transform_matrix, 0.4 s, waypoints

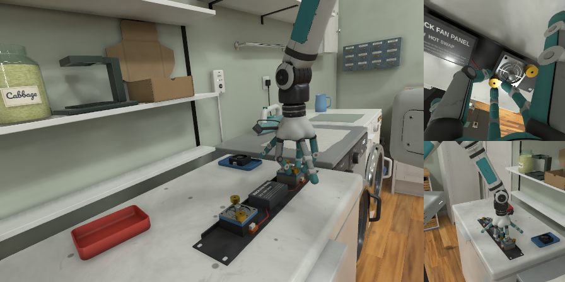R 511 92 55, 0 0 -100, 6 -100 0, 28, tips 0 -22 147, 113 -37 129, 13 18 147, -13 18 147, -113 -37 129. Base. Camera -27 470 313, 94 -25 -24, -29 -95 -11
matrix: 0.998 0.058 0.003 0.511 0.058 -0.998 0.002 0.092 0.003 -0.002 -1.000 0.055; gripper: 0.028; thumb: 0.000 -0.022 0.147; index: 0.113 -0.037 0.129; middle: 0.013 0.018 0.147; ring: -0.013 0.018 0.147; little: -0.113 -0.037 0.129
base: 0.000 0.000 0.000

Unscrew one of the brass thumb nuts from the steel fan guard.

matrix: 0.763 -0.646 0.001 0.511 -0.646 -0.763 -0.002 0.092 0.002 0.001 -1.000 0.055; gripper: 0.016; thumb: 0.000 -0.016 0.147; middle: 0.009 0.014 0.147; ring: -0.009 0.013 0.147
